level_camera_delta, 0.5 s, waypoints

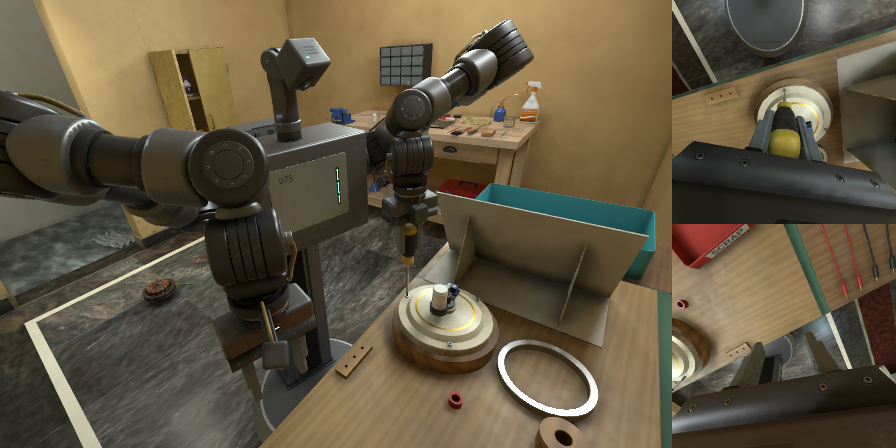R -106 386 288, 0 100 0, -83 0 -56, 56. L 135 405 620, 1 100 -1, 93 -1 36, 29. Base. Camera 634, -3 48 88, 100 7 0

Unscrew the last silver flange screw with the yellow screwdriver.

R501500500 L502504500500426501471 B500500500
